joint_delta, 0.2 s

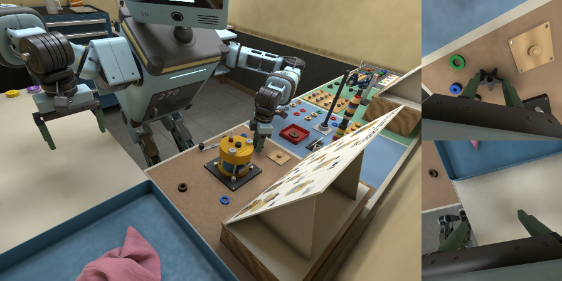R joints 68 128 -22 131 125 -82 20, 295 -439 211, 0 0 -100, 0 -100 0, 110. L joints 119 36 -90 112 -95 89 -51, 468 130 18, -1 0 -100, 79 -61 0, 48. Torso joints 289. Base. Camera 862 -513 577, -57 55 -61, 66 75 6

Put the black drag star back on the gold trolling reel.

L519498521503526523600490 B500500500
